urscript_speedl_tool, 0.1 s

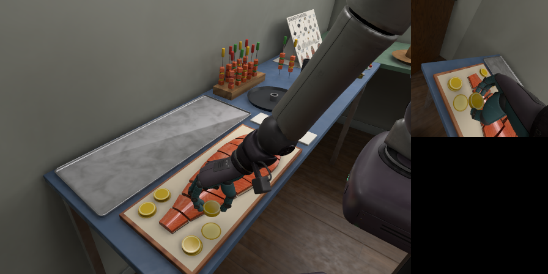R 27 489 416, -1 100 0, -99 -1 14, 38, tips 15 21 124, 24 73 125, 6 73 125, -10 42 59, -22 41 54. Base. Camera 571, 1 57 82, 100 -2 0

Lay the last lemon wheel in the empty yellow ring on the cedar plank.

speedl(in_tool([0.010, -0.007, 0.053, -0.06, 0.01, -0.14]), a=5)
rq_move(194)
set_thumb([0.000, 0.000, 0.000])
set_index([0.000, 0.000, 0.000])
set_middle([0.000, 0.000, 0.000])
set_ring([0.000, 0.000, 0.000])
set_little([0.000, 0.000, 0.000])
set_base([0.000, 0.000, 0.00])
